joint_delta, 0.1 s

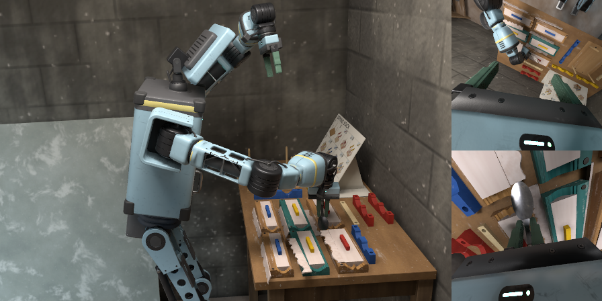R joints 82 29 -81 75 78 -81 -39, 543 -170 66, 0 10 -100, -99 12 1, 15. L joints 142 -1 -74 61 118 -103 83, 383 -78 589, 14 -25 -96, -13 96 -27, 110. Torso joints 502. Base. Camera 157 -1778 877, 2 95 -32, 100 -4 -5

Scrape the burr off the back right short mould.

R501512491501484491499485 L501500500500500500500500 B500500499
